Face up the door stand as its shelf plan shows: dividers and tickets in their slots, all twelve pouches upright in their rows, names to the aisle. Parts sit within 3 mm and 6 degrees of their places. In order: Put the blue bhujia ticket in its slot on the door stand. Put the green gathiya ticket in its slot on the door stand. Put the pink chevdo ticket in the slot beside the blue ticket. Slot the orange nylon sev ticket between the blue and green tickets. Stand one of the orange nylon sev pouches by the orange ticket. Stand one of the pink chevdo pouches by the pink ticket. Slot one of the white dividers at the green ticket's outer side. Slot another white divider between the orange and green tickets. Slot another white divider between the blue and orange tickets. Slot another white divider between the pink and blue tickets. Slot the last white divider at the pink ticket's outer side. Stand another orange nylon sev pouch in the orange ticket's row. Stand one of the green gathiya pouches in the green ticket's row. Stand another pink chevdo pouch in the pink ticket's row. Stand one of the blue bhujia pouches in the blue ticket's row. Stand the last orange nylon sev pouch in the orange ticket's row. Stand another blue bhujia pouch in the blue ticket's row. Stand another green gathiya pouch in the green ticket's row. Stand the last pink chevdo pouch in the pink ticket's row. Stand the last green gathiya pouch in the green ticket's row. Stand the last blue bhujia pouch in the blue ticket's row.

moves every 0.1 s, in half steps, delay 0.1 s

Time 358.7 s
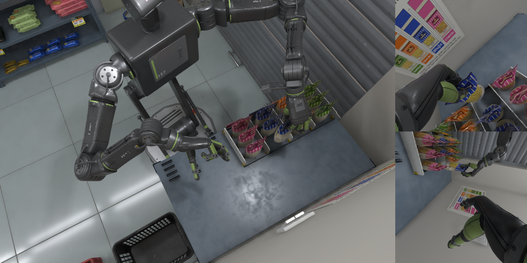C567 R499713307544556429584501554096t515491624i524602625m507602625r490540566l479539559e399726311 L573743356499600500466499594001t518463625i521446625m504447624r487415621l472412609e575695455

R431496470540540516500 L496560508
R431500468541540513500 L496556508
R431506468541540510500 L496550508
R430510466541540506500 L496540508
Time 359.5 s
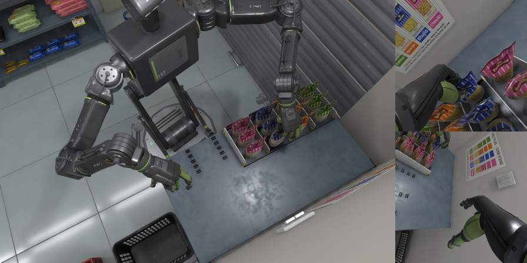C567 R467717294500594467600499496096t515491624i524602625m507602625r490540566l479539559e385718313 L572763358499600500466499594001t518462625i521446625m504447624r487415621l472412609e576703456

R434542468536536492500e429490535
R445546473529530492500e435492536
R460548481523522494500e449490531 L500500503
R477540492512512496500e463490524
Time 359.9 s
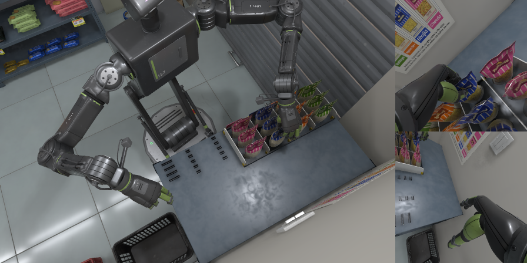C567 R453726287499600494595499470096t515491624i524602625m507602625r490540566l479539559e371717320 L572763358499600500466499594001t518462625i521446625m504447624r487415621l472412609e576703456

R491528497503506498500
hold
hold
R500500503
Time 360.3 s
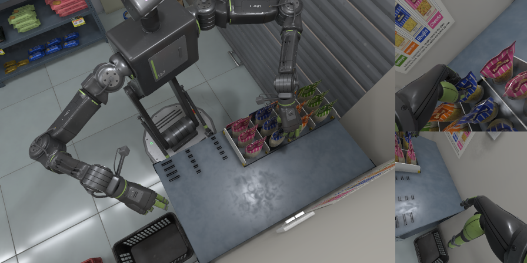C567 R451733286501600500593499464096t515491624i524602625m507602625r490540566l479539559e365715323 L572763358499600500466499594001t518462625i521446625m504447624r487415621l472412609e576702456

hold
hold
hold
hold
hold
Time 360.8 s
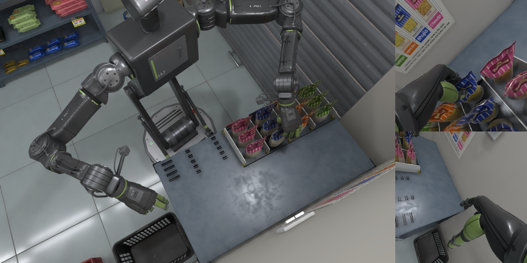C567 R451733286501600499593499464096t515491624i524602625m507602625r490540566l479539559e365715323 L572763358499600500466499594001t518462625i521446625m504447624r487415621l472412609e576702456

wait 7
L498502504500504500500
L498504504498510501500
L499504506498512501500
L497504507498512501500
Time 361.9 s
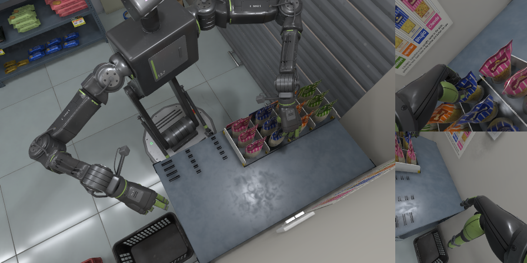C567 R451733286501600500593499464096t515491624i524602625m507602625r490540566l479539559e365715323 L572764358499600500471500596001t518462625i521446625m504447624r487415621l472412609e576703457

L496506505498512501500
L496506505498510501500
L499504506500510500500
L499504506501510502500
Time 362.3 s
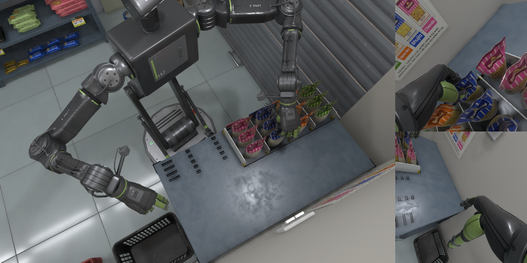C567 R451733286501600500593499464096t515491624i524602625m507602625r490540566l479539559e365715323 L571765359498600499479500598001t518462625i521446625m504447624r487415621l472412609e576703458

L498510504
L500512503
L500508503
hold
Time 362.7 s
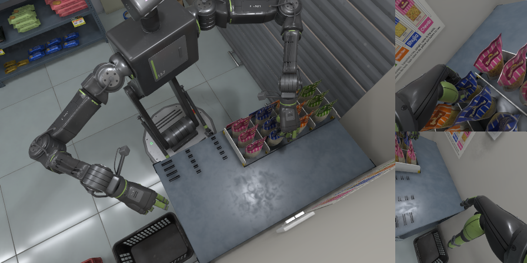C567 R451733286501600500593499464096t515491624i524602625m507602625r490540566l479539559e365715323 L571767359497600500482500598001t518462625i521446625m504447624r487415621l472412609e576704459

L497500502500502500500
hold
hold
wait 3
Lt496513499i500485500m500485501r500513501l500516500
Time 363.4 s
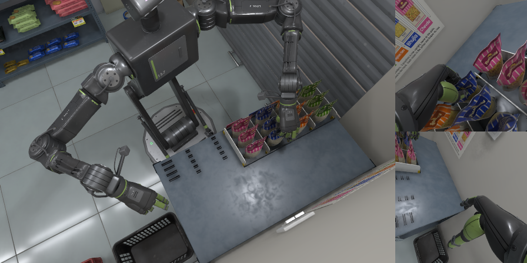C567 R451733286501600500593499464096t515491624i524602625m507602625r490540566l479539559e365715323 L571767359497600500483500599001t518462625i521446625m504447624r487415621l472412609e576704459

Lt496526498i499477499m501476500r500508500l500508500
Lt496525498i499477499m501482500
Lt499511500i500488500m500489500
Lt501500501i500498501m499496501
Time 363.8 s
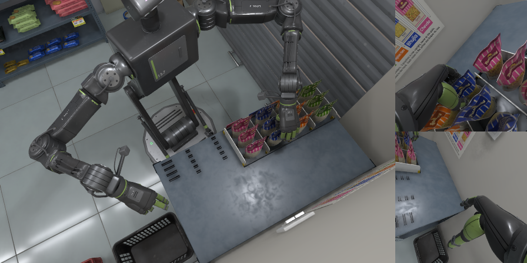C567 R451733286501600500593499464096t515491624i524602625m507602625r490540566l479539559e365715323 L571767359497600500483500599043t514484623i521425624m505426624r487423621l472422610e576704459

Lt501497501
hold
Lt500499500m500501500
L501492502
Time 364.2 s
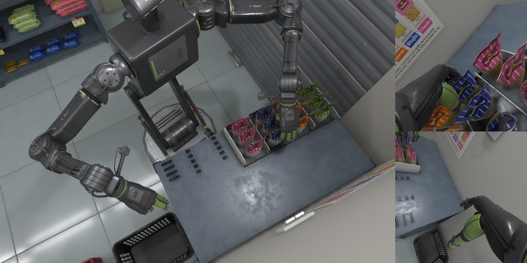C567 R451733286501600500593499464096t515491624i524602625m507602625r490540566l479539559e365715323 L571767359497600500483500599046t515484624i521423625m504422625r487423621l472421609e576704459

L501476502
L498456501
L498442501
L500440503
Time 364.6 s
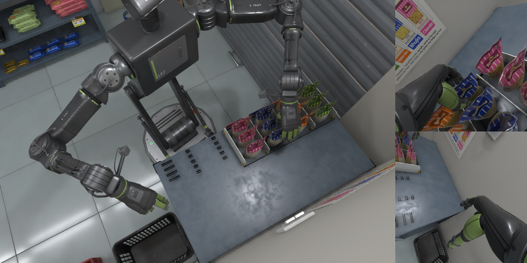C567 R451733286501600500593499464096t515491624i524602625m507602625r490540566l479539559e365715323 L571762359497600500483500599045t515484624i521423625m504423625r487423621l472421609e576703459

L500442503e499474506
L501452504500502500500e499478506
L506460508500504500500e499484508
L517464517500510500500
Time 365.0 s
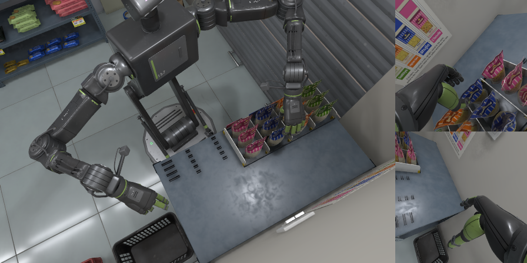C567 R451733286501600500593499464096t515491624i524602625m507602625r490540566l479539559e365715323 L571750360497600499484500599045t515484624i521423625m504423625r487423621l472421609e575698460

L527458525500516500500
L537450533499520498500
L542444539500526497500
L544444542500528497500
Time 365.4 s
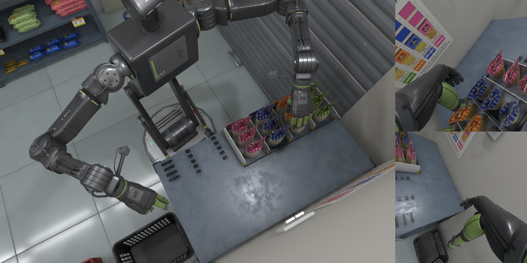C567 R451733286501600500593499464096t515491624i524602625m507602625r490540566l479539559e365715323 L577741364498600499494500600045t515484624i521423625m504423625r487423621l472421609e575696465

L541448537500524500500
L535458532500520500500
L523472523500516497500
L515484514500510497500
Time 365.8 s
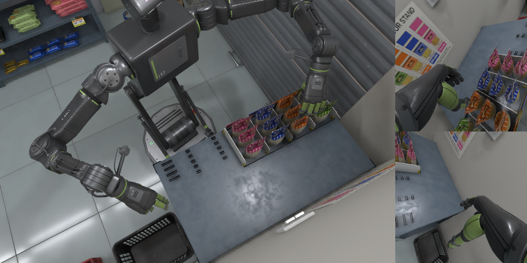C567 R451733286501600499593499464096t515491624i524602625m507602625r490540566l479539559e365715323 L586730372499600500512501599045t515484624i521423625m504423625r487423621l472421609e574695468

hold
L501498502
hold
hold
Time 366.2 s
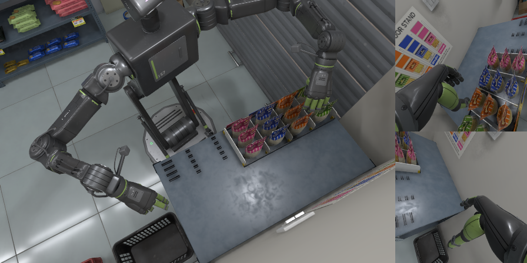C567 R451733286501600499593499464096t515491624i524602625m507602625r490540566l479539559e365715323 L588728374500600500517500599045t515484624i521423625m504423625r487423621l472421609e574695468

hold
hold
hold
hold
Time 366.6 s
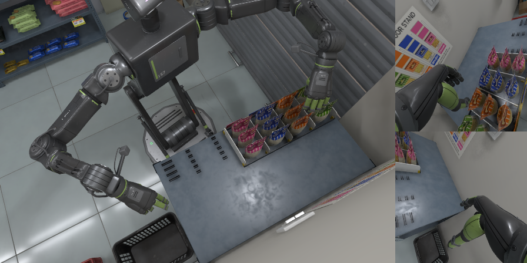C567 R451733286501600499593499464096t515491624i524602625m507602625r490540566l479539559e365715323 L588728374500600500517500599045t515484624i521423625m504423625r487423621l472421609e574695468

hold
hold
hold
hold
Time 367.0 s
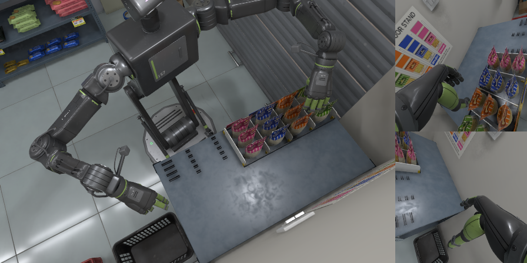C567 R451733286501600499593499464096t515491624i524602625m507602625r490540566l479539559e365715323 L588728373500600500517500599045t515484624i521423625m504423625r487423621l472421609e574695468

done
